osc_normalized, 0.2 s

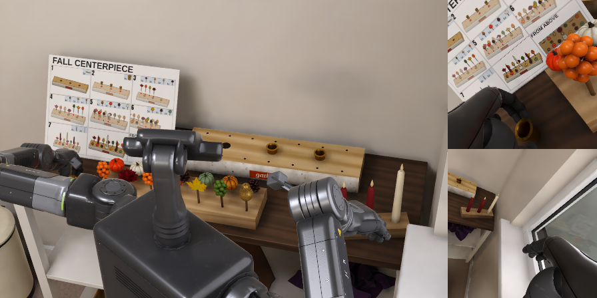R 187 -261 460, 0 0 -100, 100 0 0, 96, tips 15 -12 123, 21 106 124, 4 106 125, -13 107 122, -28 104 102. L 186 715 38, 7 4 -100, -86 -51 -9, 38, tips 16 -19 124, 24 -72 125, 6 -72 125, -10 -40 66, -22 -39 59. Base. Camera -560 -802 1446, 51 58 -63, 72 -69 -6

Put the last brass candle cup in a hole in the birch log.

[0.000, 0.000, 0.000, 0.000, 0.000, 0.000, -1.00, 0.000, 0.000, 0.000, 0.000, 0.000, 0.000, 0.000, 0.000, 0.000, 0.000, 0.000, 0.000, 0.000, 0.000, 0.000, 0.002, 0.007, -0.014, 0.000, 0.000, 0.000, 0.36, -0.006, -0.020, 0.001, 0.000, 0.021, 0.000, 0.000, 0.020, 0.000, 0.000, 0.000, 0.000, 0.000, 0.000, 0.000, 0.000, 0.000, 0.000]
